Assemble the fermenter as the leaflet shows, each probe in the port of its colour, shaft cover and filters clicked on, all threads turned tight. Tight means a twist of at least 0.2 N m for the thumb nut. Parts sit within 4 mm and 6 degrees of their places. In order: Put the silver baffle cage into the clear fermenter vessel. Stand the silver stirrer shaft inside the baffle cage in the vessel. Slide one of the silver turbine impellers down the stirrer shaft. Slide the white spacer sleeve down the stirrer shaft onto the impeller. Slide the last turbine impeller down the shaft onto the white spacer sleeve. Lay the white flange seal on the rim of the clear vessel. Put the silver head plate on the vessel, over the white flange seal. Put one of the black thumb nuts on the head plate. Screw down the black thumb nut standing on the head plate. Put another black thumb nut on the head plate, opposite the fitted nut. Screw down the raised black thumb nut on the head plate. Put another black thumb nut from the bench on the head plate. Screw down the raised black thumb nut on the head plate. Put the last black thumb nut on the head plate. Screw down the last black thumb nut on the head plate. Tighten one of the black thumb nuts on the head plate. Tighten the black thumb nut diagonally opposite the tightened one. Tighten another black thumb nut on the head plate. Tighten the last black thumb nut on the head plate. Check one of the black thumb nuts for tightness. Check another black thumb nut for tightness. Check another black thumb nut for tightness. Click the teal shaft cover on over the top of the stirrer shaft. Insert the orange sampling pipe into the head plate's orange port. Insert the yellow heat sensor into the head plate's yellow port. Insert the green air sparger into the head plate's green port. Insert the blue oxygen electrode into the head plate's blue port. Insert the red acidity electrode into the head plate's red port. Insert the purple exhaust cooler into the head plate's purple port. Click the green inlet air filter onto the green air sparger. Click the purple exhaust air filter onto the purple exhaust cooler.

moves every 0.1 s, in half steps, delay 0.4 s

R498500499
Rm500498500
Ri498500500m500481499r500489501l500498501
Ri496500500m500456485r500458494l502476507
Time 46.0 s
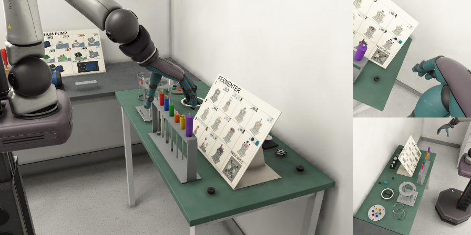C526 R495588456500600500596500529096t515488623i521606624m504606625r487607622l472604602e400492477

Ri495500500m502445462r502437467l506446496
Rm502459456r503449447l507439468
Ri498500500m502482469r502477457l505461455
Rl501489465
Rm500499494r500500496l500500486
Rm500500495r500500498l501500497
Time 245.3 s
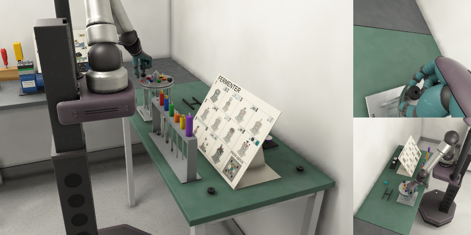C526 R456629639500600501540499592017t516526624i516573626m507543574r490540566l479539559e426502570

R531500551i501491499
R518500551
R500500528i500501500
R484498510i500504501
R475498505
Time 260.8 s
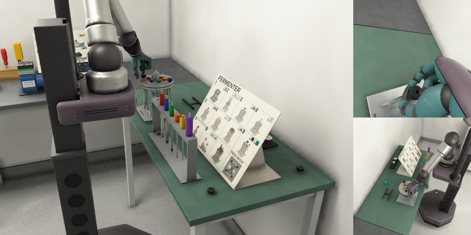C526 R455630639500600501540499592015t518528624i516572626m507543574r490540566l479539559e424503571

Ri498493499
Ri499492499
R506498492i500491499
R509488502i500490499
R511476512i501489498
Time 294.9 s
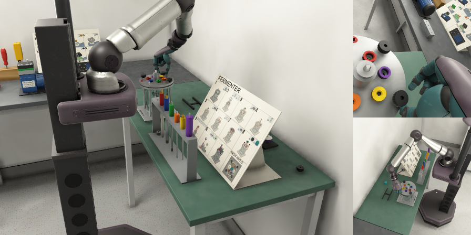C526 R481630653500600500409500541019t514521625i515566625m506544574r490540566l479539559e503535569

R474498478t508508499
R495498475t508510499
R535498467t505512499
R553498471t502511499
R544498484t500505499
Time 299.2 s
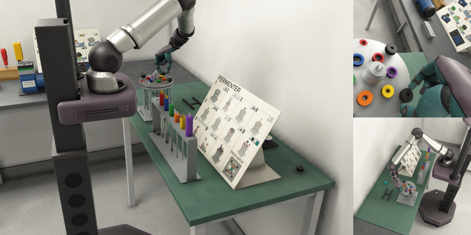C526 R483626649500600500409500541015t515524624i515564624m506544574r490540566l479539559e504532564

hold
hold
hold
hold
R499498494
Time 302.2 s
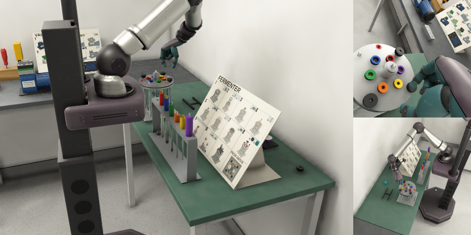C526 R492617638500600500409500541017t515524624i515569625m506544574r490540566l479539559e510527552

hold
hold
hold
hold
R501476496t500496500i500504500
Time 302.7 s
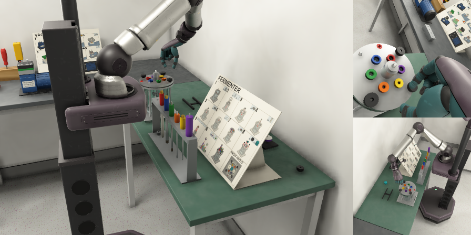C526 R491618639500600500409500540017t515524624i515569625m506544574r490540566l479539559e511527552

R507452488501502498500
R524432465503506497500
R542428439504510495500
R564444413506514492500
R579464394508518491500
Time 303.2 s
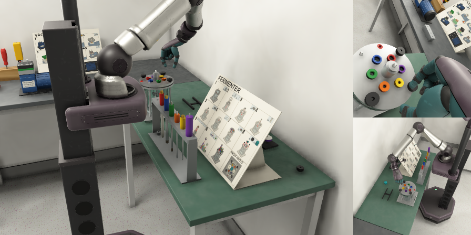C526 R491616638500600500409500541020t515523624i515571625m506544574r490540566l479539559e511527551

R587480385508520491500
R589488382508520491500
R591490380508520491500
R592492379509520489500
R590490378509520489500
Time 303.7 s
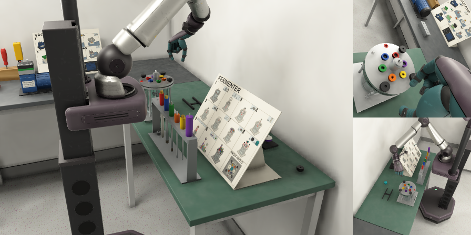C526 R502606625504600503412502548023t515521624i515573625m506544574r490540566l479539559e508518537

R589490379509520489500
R589490379508522491500
R591492380508522491500
R591492380508522491500
R591492380509520489500
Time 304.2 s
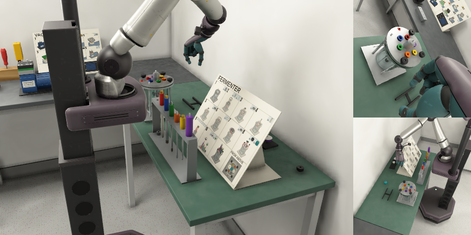C526 R520604603511599508420504560023t515521624i515573625m506544574r490540566l479539559e504511516

R591492380509520489500
R591490380509520489500
R591490380509522489500e479504447
R591490380507522488500
R591492380507522488500
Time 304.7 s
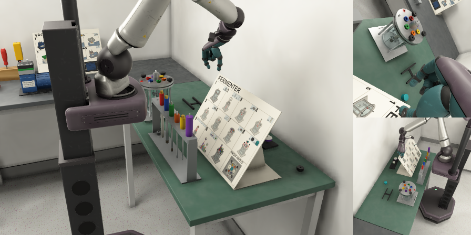C526 R539602580519597512429505571023t515521624i515573625m506544574r490540566l479539559e499509501

R591492380506520489500
R591492380508520491500
R591492380509520489500
R591492380509522489500
R589492382509522489500
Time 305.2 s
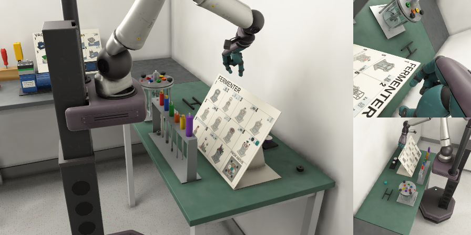C526 R557601558528595514441505580023t515521624i515573625m506544574r490540566l479539559e495510489

R589492382509522489500
R591492383509520489500
R589494382509520489500
R588500383507520488500
R584522388506520489500
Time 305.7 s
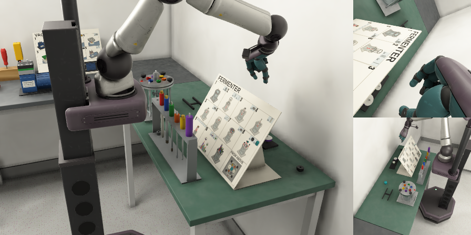C526 R576599535536592516453504588023t515521624i515573625m506544574r490540566l479539559e495516479

R579548397506520489500
R562584419506516492500
R544612443
R524632468503506497500
R510642485
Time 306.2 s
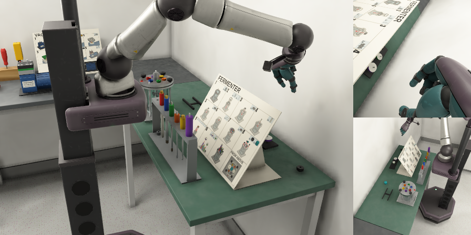C526 R594600513544588515465501594023t515521624i515573625m506544574r490540566l479539559e499525471

R504646495
R503648503
R511648506
R521646509
R527638512
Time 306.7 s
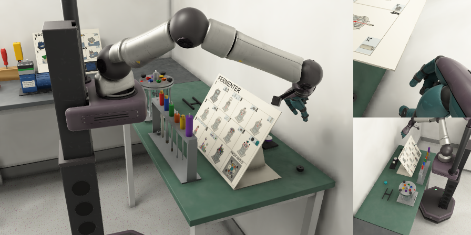C526 R602622503547587515471499596023t515521624i515573625m506544574r490540566l479539559e507541465

R527628512
R522604508
R516578506
R509546505
hold
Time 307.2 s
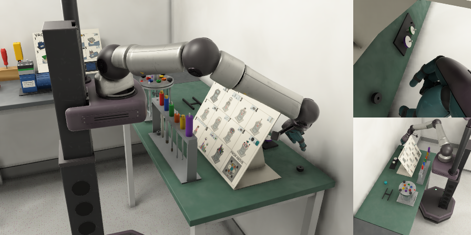C526 R606651504547587515471499596023t515521624i515573625m506544574r490540566l479539559e515559465

hold
hold
hold
hold
hold
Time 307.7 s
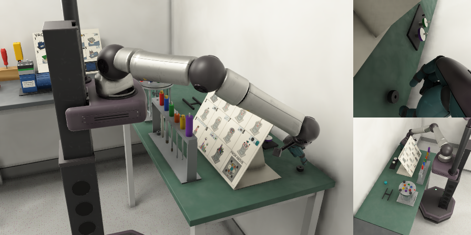C526 R609663505548587515471499596023t515521624i515573625m506544574r490540566l479539559e519572468

hold
R497496503
hold
hold
R497498503
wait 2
R500514503
R505530504498500499500
R507542504
R509546505t500505500i500496500
R507542504
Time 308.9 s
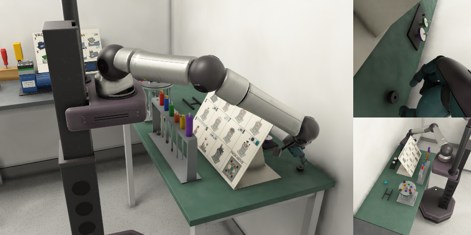C526 R609663506548587515471500596023t515521624i515573625m506544574r490540566l479539559e519572468

R506536505t500505500
R503524503t500504500i500497500
R502512501i500497500
Rt500503500i500497500
Rt500503500i500497500
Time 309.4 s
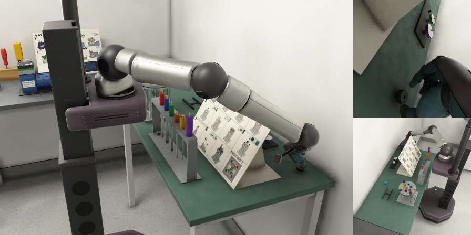C526 R610671506548587514471500596018t515524624i515570625m506544574r490540566l479539559e521578470

Rt500503500i500497500
Rt500499500i500501500
Rt500504499i500496499m500500499r500501499
Rt500510497i501490497m500500497r500500497l500500498
R497496500t501514496i502487496
R494478501i502488497m500500497r500500497l501500497
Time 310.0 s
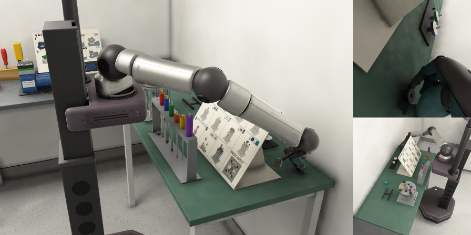C526 R611674506548587514471500596012t515528624i515567625m506544574r490540566l479539559e522581471

R490454500m500500497r500500497
R484426497m500500497r500500497l501501498
R477408494i501488497m500500497r500500497l500500498
R472396493m500500497r500500497l500500498
R469390493
R471386494m500500497r500501498l500501498
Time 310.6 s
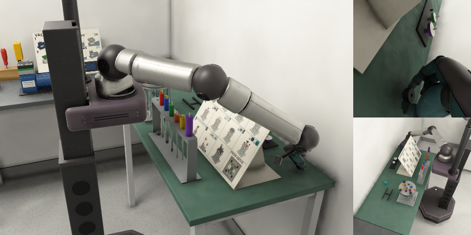C526 R610670506548587514471500596010t515530624i516565625m506544570r490540562l479540556e522579471

R475382495
R483376496
R488370498m500501498r499501499l500501498
R494364501
R496362502
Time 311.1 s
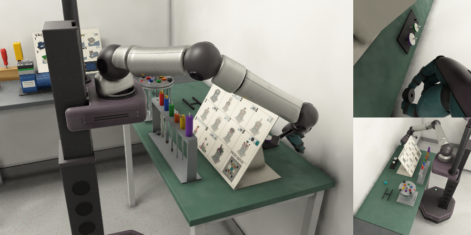C526 R606650505548586514471501596010t515530624i515565625m507544565r491540558l479540553e516562465

R497362500r500501499
R496362502
R496368502
R496376502
R497400500
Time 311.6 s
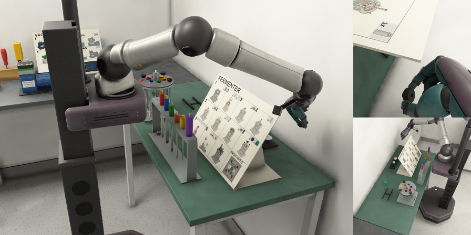C526 R604625504548586514471501596010t515530624i515565625m507545563r490541557l478542551e510546465

R499426502
R499456502
hold
hold
hold
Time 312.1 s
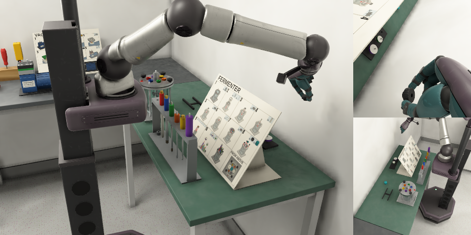C526 R604602504548586514471500596010t515530624i515565625m507545563r490542556l478542551e505534469

hold
B499501500
B492505500
B480512500
B467520499
B458527499
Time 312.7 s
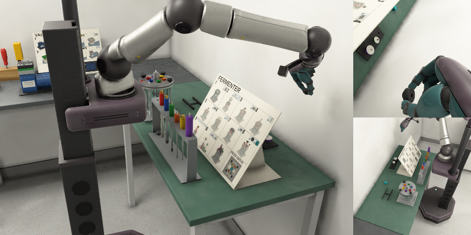C526 R604598504548587514471500596010t515530624i515565625m507545563r490542556l478542551e505533470

B453530499
B453529499
B458525499
B468519500
B482511500
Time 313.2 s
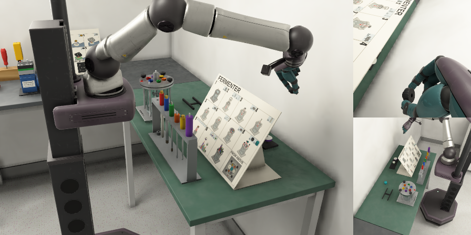C526 R590598508548587514471500596010t515530624i515565625m507545563r490542556l478542551e490532473

hold
hold
hold
hold
hold
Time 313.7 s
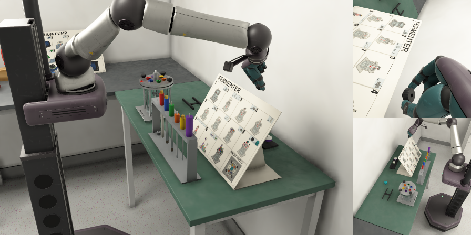C526 R567597514548586514471501596010t515530624i515565625m507545563r490542556l478542551e469533479

R478500518500496500500
R462506536500492500500
R438512563500486500500
R417514582500480500500
R403516596500476500500
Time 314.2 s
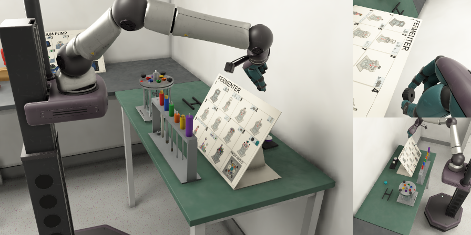C526 R569598513548587514471500596010t515530624i515565625m507545563r490542556l478542551e469533479

R396518604500474500500
R392520606500474500500
R392520606500474500500
R392520606500474500500i502487496r500501499
R392520606500474500500
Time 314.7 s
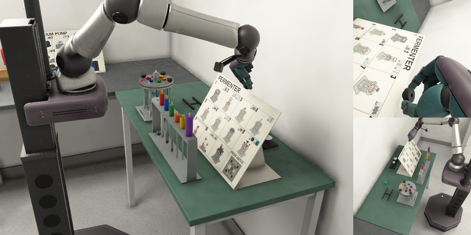C526 R558600524547586518463500593010t515530624i515565625m507545563r490542556l478542551e464527479

R392520606500474500500
R392520606502474501500
R392520606502474501500
R392520606502474501500
R392520606500474500500
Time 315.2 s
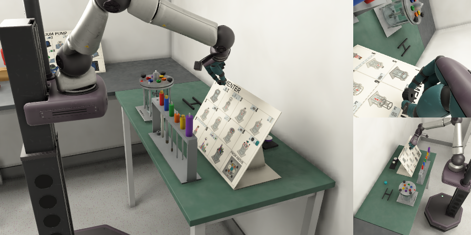C526 R537604545543586526447501585010t515530624i515565625m507545563r490543556l478542551e458521480

R392520606500474500500e516488534
R392520606500474500500
R392520606500474500500
R392520606500474500500
R392520606500474500500
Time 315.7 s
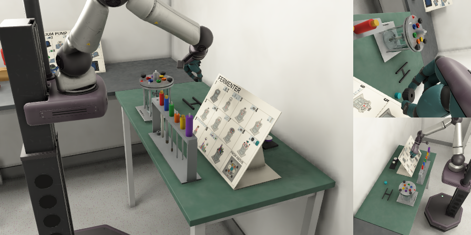C526 R517608566538586533433500575010t515530624i515565625m507545563r490543556l478542550e458518484

R394520604502474501500
R392520606502474501500
R394520604502474501500e547508572
R394520604500474500500
R399524598500476500500
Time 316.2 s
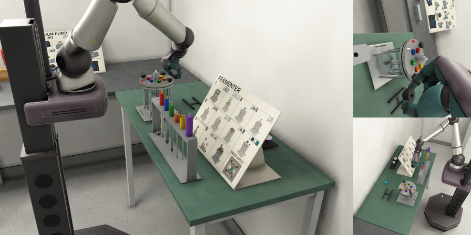C526 R496613587532587539422501562010t515530624i515565625m507545563r490543556l478542550e463517492

R408528590500478500500
R434534565503484500500
R458538538
R479530516
R489518504500498500500
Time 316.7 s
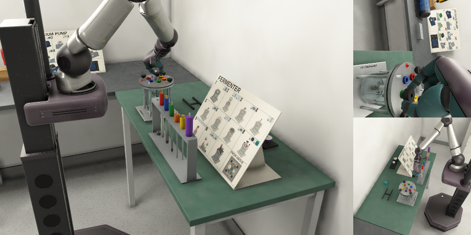C526 R476617608524587543412501548010t515530624i515565625m507545563r490543556l478542550e472518506

hold
hold
hold
hold
R498498499t500511497
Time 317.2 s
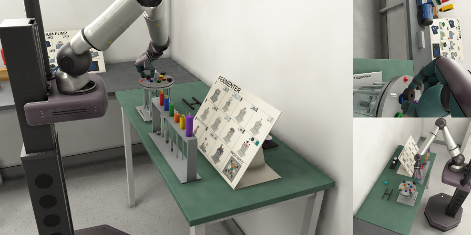C526 R467623616521586546409500541010t515530624i515565625m507545563r490543556l478542550e478523515

hold
R500498497
R501498496
hold
hold
hold
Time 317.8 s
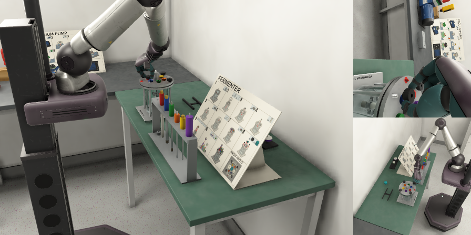C526 R467624616521587545409500541010t515530624i515565625m507545563r490543556l478542550e479523515

hold
R501508498502500501500
R503518497502500504500
R504524495
R501524496
R500520497502500501500
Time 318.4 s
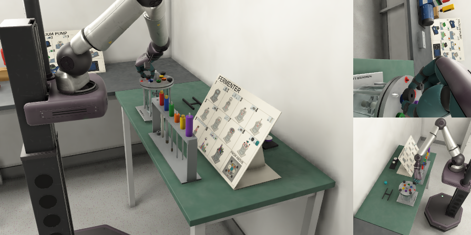C526 R467624616521587545409500541010t514530624i515565625m507545563r490543556l478542550e479523515

R497518497
hold
hold
R498502499
hold
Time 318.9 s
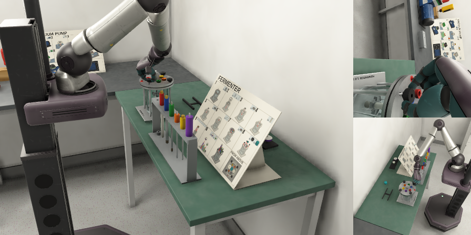C526 R468628616519587546409498541010t514530624i515565625m507545563r490543556l478542550e482527514

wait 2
Rt502509498i502491498
Rt501503499i501497499
Rt500499500i500501500
Rt500497500i500503500
hold
Ri500501500
Rt500498500m500499503r500499502l500499501
Rm500499507r500498506l500498505
R498498499496500502500t500498500i499501500m500498507r500499504l500499504
R499496502481500508500i500501500m500500506r500497504l501498504
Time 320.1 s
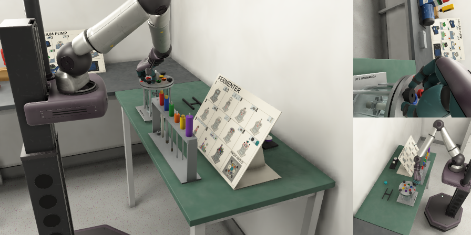C526 R468629616519587546409498541015t515527624i515568625m507545563r490543556l478542550e483528515

R501494506463498516500m500500502r500499505l501499504
R502492510445498522500m500500502l501499504
R503492513437498526500t501499501m500500502l500501503
R504490511438500524500r500500502l500500501
R504492508447500521500m500500502l500500501
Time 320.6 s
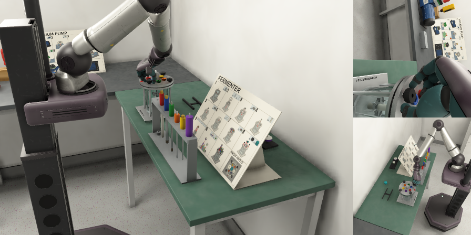C526 R468629616517589542409498541016t514525624i515569625m507543571r490540561l478539555e482527516

R511494499463500514500
R519496492478500508500e498504537
R524498496
R522498505
R522500511
